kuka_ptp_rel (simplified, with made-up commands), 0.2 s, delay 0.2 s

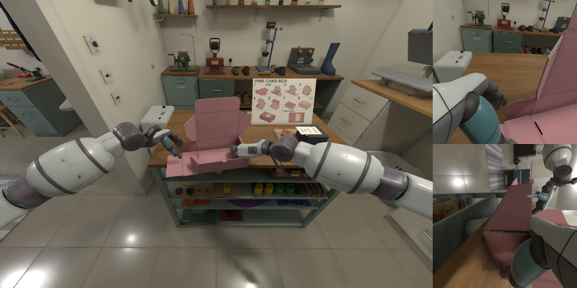R joints 87 55 -74 106 68 -22 -64, 798 -130 847, 80 10 -59, -11 99 2, 4, tips 17 46 152, 30 69 154, 6 72 151. L joints 75 55 -51 108 55 -51 68, 776 189 874, 5 -57 -82, -99 -15 4, 77, tips 22 -9 153, 30 -106 155, 6 -107 155. Torso joints 403. Base. Head 0 40. Camera 229 1 1364, 77 0 -64, 0 -100 0

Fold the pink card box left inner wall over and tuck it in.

R: PTP_REL {A1 -0.10, A2 0.02, A3 0.16, A4 0.14, A5 -0.36, A6 -0.10, A7 0.28}
R: GRIP(0.0)
L: PTP_REL {A1 -0.42, A2 -0.46, A3 -0.01, A4 1.37, A5 -1.32, A6 -0.73, A7 1.33}
L: GRIP(77.4)
